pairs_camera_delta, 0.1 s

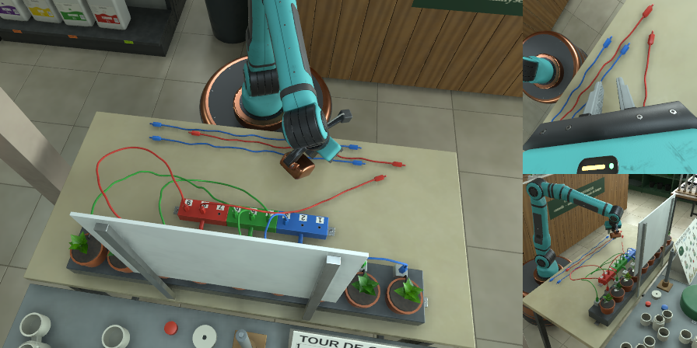R 178 -69 1059, 38 15 91, 64 67 -37, 25. Camera 1023, -2 -48 -87

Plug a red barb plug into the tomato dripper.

position x=+87 y=-1 z=+14 rotation rx=+0.4 ry=+8.8 rz=+12.6
